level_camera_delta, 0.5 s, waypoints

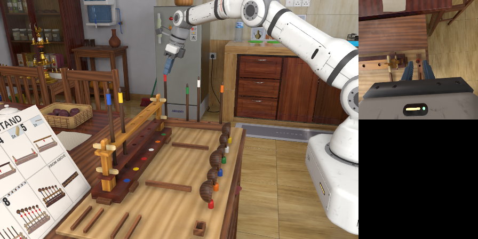R -55 279 1296, -33 94 9, 27 0 96, 26. Base. Camera 542, 0 36 93, 100 1 0

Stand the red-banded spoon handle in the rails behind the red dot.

R486540503 B500500500
